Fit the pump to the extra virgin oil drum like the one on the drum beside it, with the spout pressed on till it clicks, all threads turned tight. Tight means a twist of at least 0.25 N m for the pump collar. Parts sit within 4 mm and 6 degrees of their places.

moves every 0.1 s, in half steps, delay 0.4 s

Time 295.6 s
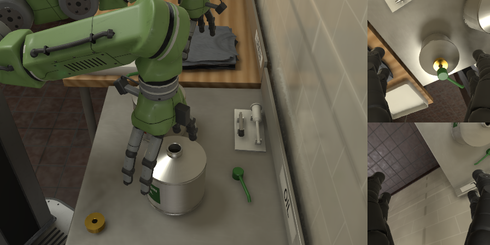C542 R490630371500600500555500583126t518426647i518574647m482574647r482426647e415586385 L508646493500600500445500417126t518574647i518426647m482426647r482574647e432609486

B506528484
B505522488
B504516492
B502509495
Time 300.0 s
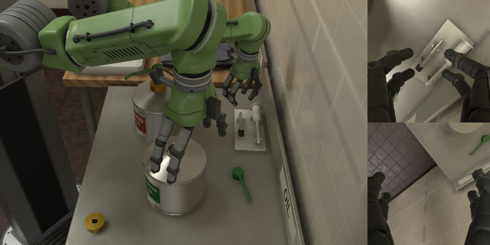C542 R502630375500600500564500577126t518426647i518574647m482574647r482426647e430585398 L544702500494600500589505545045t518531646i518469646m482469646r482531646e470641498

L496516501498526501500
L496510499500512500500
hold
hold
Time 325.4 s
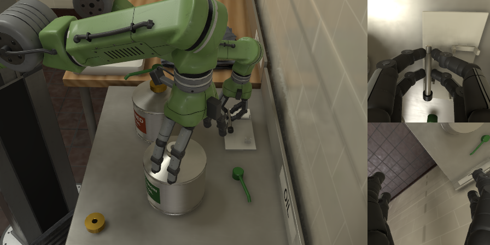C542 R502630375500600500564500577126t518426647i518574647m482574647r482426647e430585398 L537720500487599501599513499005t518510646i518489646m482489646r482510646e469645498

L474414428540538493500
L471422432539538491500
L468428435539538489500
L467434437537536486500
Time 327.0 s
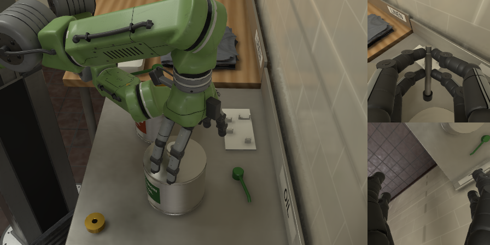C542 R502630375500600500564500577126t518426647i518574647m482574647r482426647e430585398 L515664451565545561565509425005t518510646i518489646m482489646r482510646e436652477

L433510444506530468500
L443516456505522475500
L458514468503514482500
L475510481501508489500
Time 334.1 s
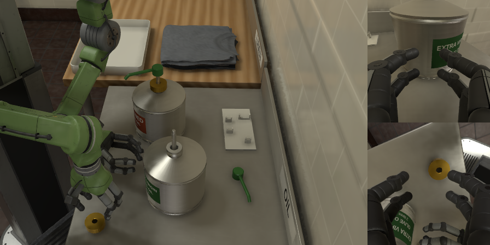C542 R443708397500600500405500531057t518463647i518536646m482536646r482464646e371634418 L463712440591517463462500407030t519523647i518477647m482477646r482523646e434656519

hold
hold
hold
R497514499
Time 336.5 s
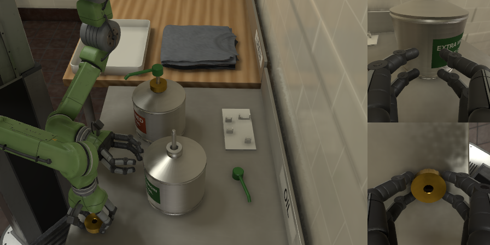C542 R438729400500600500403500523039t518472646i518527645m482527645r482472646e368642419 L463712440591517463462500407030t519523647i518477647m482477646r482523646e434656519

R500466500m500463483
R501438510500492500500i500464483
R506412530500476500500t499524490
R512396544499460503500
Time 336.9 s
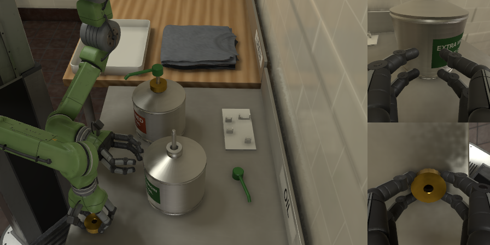C542 R438729400500600500403500523035t519475646i518525645m482525645r482474646e368642419 L463712440591517463462500407030t519523647i518477647m482477646r482523646e434656519

R519392551499450503500
R525396551501442502500
R528404546501440502500e523482501 Le500498500
R532412540501440502500e532494500
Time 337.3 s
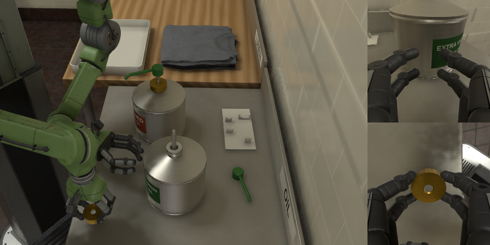C542 R439718402500600500401500516033t519475645i518525645m482525645r482474645e366638420 L463712440591517463462500407030t519523647i518477647m482477646r482523646e434656519

R535418537501440502500e540492501
R536424532501440502500e545486502
R537428530501440502500e547480503
R538436527501440502500e550478505
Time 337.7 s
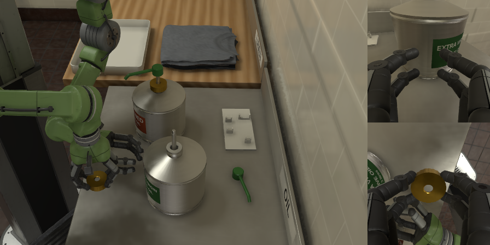C542 R444696412499600498403499477034t519475645i518525645m482525645r482474645e367632420 L463712440591517463462500407030t519523647i518477647m482477646r482523646e434656519

R542440524501440502500e554478503
R547446520503440501500e554476505
R551450519503440501500
R554456518502440499500
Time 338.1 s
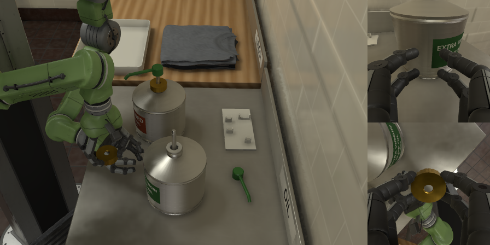C542 R451680419499600498422498438034t519475645i518525645m482525645r482474645e376629421 L463712440591517463462500407030t519523647i518477647m482477646r482523646e434656519

R558460517502440499500
R566468514501440497500
R574476514501442497500
R577488510501446497500
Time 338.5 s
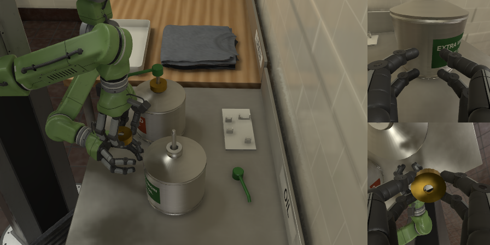C542 R461669424498600498456498410034t519475645i518525645m482525645r482474645e387623422 L463712440591517463462500407030t519523647i518477647m482477646r482523646e434655519

R576498507503452497500
R568508503503460497500
R552510500501472497500
R532508500501484497500
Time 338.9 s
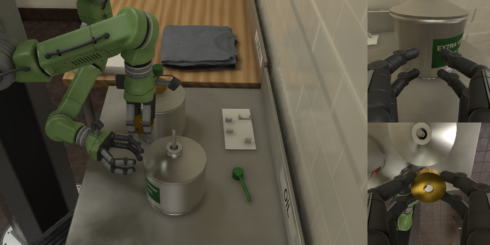C542 R476662427499600499498499400034t519475645i518525645m482525645r482474645e401615424 L463712440591517463462500407030t519523647i518477647m482477646r482523646e434655519

R513504500
hold
hold
Ri501464483m501464483r501537482
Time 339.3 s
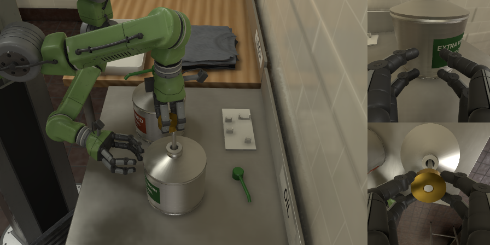C542 R491663429499600500528500404034t519475645i518525645m482525645r482474645e415610424 L464712440591518463462500407030t519523647i518477647m482477646r482523646e434655519

R497498499499500498500
R497500499i501464483m501464483r501537482
R496512501i501464483m501464483r501537482
R494524502i501464483m501464483r501537482
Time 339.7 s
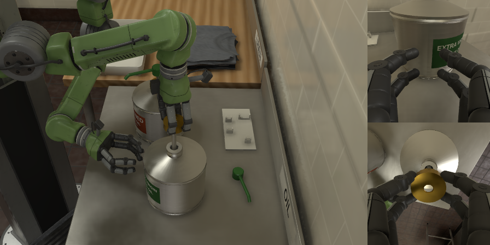C542 R493664429500600500530501405034t519475645i518525645m482525645r482474645e416610424 L464712440591517463462500407030t519523647i518477647m482477646r482523646e434655519

R494526500i501464483m501464483r501537482
R496520499499500498500i501464483m501464483r501537482
R497514499i501464483m501464483r501537482
R498512501i501464483m501464483r501537482
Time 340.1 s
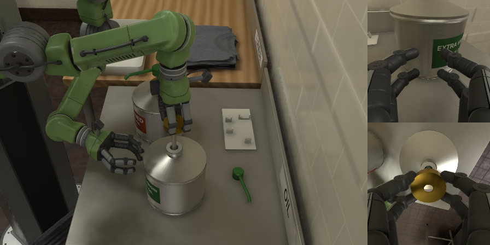C542 R493665429500600500530500405034t519475645i518525645m482525645r482474645e416611424 L464712440591517463462500407030t519523647i518477647m482477646r482523646e434655519

R498514501i501464483m501464483r501537482
R497518499i502464483m502464483r502537482
R496522499i502464483m502464483r502537482
R497524499i502464483m502464483r502537482
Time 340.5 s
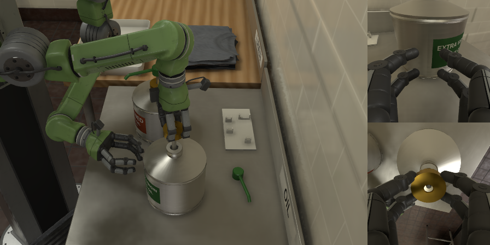C542 R492670429501600500530500405034t519475645i518525645m482525645r482474645e415614424 L464712440591517463462500407030t519523647i518477647m482477646r482523646e434655519

R497524499i502464483m502464483r502537482
R499520498i502464483m502464483r502537482
R499522498i502464483m502464483r502537482
R500520500i502464483m502464483r502537482
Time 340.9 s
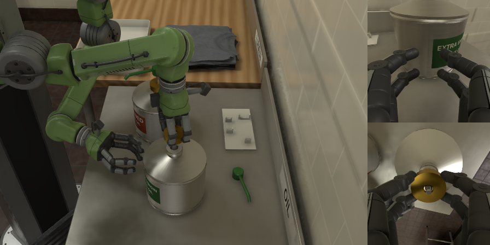C542 R493674429501600500530500405034t519475645i518525645m482525645r482474645e415616424 L464712440591517463462500407030t519523647i518477647m482477646r482523646e434655519

R498518501i502464483m502464483r502537482
R498512501i502464483m502464483r502537482
R496510499i502464483m502464483r502537482
R496508499i502464483m502464483r502537482
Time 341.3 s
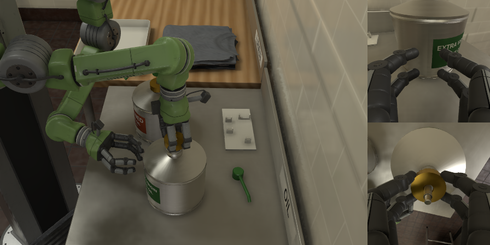C542 R493680428501600500530500405034t519475645i518525645m482525645r482474645e415618424 L464712440591517463462500407030t519523647i518477647m482477646r482523646e434655519

Ri502464483m502464483r502537482
R497500499i502464483m502464483r502537482
Ri502464483m502464483r502537482
Ri502464483m502464483r502537482
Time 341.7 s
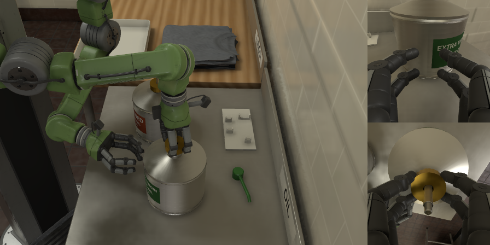C542 R493683428501600500530500405034t519475645i518525645m482525645r482474645e415620424 L464712440591517463462500407030t519523647i518477647m482477646r482523646e434655519

R497500499500506500500t498522491i502466485m502466485r502535484
R497500499500534500500t498520493i502469487m502469487r502532487
R497500499500566500500t499518494i502472489m502472489r502530488
R497500499500592500500t499517494i502473490m502473490r502528489
R497502499500608500500i502474490m502474490r502527489
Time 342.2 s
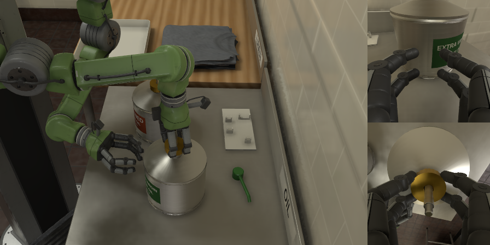C542 R493684428501600500530500405033t519475645i518525645m482525645r482474645e415620424 L464712441591517463462500407030t519523647i518477647m482477646r482523646e434655519

R497502499500616500500t499516495i502475491m502475491r502526490
R498502501500616500500i503475491m503475491r503526491
R498502501498616501500i503475491m503475491r503526491
R498502501498616501500i503475491m503475491r503526491
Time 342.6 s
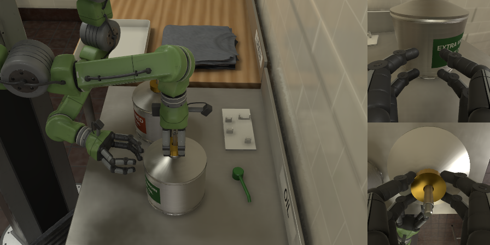C542 R493684428500600500488500401034t519475645i518525645m482525645r482474645e416622424 L464712441591517463462500407030t519523647i518477647m482477646r482523646e434655519

R498502501500618500500i503476491m503475491r503526491
R497502499500618500500t499515495i503476491m503476491r503525491
R497504499500616500500i503476491m503476491r503525491
R498504501500616500500i503477491m503476491r503525491
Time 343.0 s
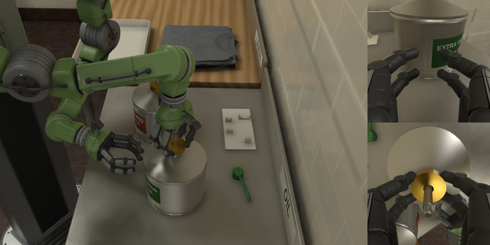C542 R493684428500600500418500443034t519475646i518525645m482525645r482474645e416625424 L463712440591517463462500407030t519523647i518477647m482477646r482523646e434655519

R497504499500618500500i503476491m503476491r503525491
R499504498500618500500i503476491m503475491r503526491
R499504498500618500500t499516495i503475491m503475491r503526491
R499504498500616500500i503475491m503475491r503526491
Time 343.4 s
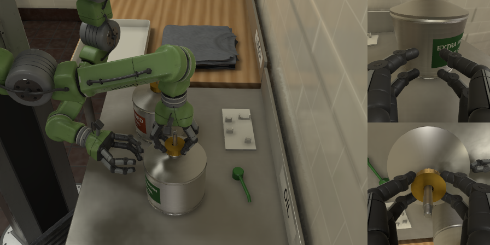C542 R493684428500600500403500525034t518475645i518525645m482526645r482474645e416628424 L463712441591517463462500407030t519523647i518477647m482477646r482523646e434655519

R499504498500616500500i503475491m503475491r503526491
R499504498500618500500i503476491m503475491r503525491
R499506498502618499500t499515495i503476491m503476491r503525491
R499506498502616499500i503476491m503475491r503525491
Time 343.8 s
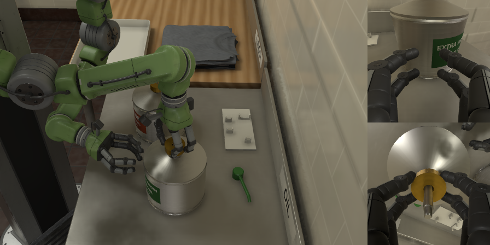C542 R493684428500600500455500590034t518475646i518525645m482526645r482474645e417630424 L463712441591517463462500407030t519523647i518477647m482477646r482523646e434655519

R499506498500616500500i503476491m503475491r503525491
R499506498501616502500t499516495i503475491m503475491r503526491
R497506499502616499500i503475491m503474491r503526491
R497506497500614500500i503475491m503474491r503526491
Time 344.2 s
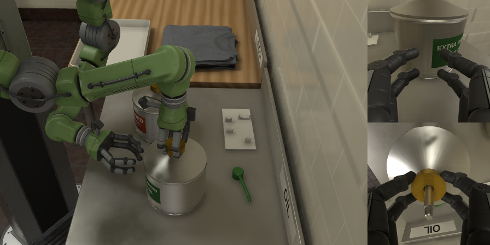C542 R493684429500600500539500592034t518475646i518525645m482525645r482474645e417633424 L463712441591517463462500407030t519523647i518477647m482477646r482523646e434655519

R497506497500598500500i503475491m503475491r503526491
R497506499500576500500i503475491m503475491r503526491
R497506499500544500500i503476491m503475491r503525491
R497506499500516500500i503476491m503475491r503525491
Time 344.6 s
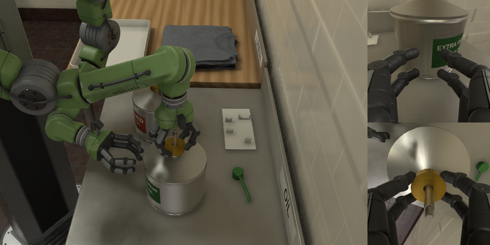C542 R493684429500600501595499532034t518475646i518525645m482525645r482474645e417634424 L463712441591517463462500407030t519523647i518477647m482477646r482523646e434655519

Ri503476491m503475491r503525491
Ri503476491m503475491r503525491
Rt499512497i502481494m502481494r502519494
R497504499t500504499i501493499m501493499r501507499
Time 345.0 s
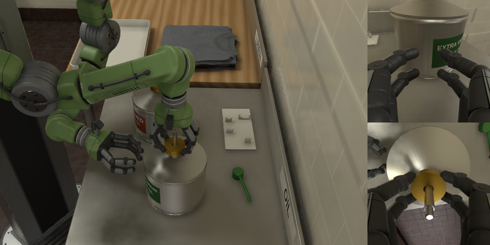C542 R493684429500600500597500477034t518475646i518525645m482525645r482474645e417635424 L463712441591517463462500407030t519523647i518477647m482477646r482523646e434655519

R497500499t500499500i500501500m500501500r500499500
R497500499500496500500t500499500
R498500501500488500500t500499500i500502500m500502500r500499500
R498498501500462500500t500498500i500502500m500502500r500499500
R496498499499432498500t500497500i500504500m500504500r500497500
R496498499499408498500t500497500i500503500
R498498501500392500500
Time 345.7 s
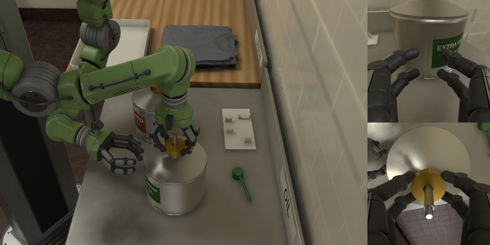C542 R493684429500600500597500476038t519472646i518526646m482527646r482472646e417635424 L464712440591517463462500407030t519523647i518477647m482477646r482523646e434655519

R498498501501386502500i500502500m500502500
R498496501500386500500t500499500r500499500
R496498499500386500500i500502501m500502501e498484501 Le500502500
R496498499500386500500t500498501i500502501r500499501
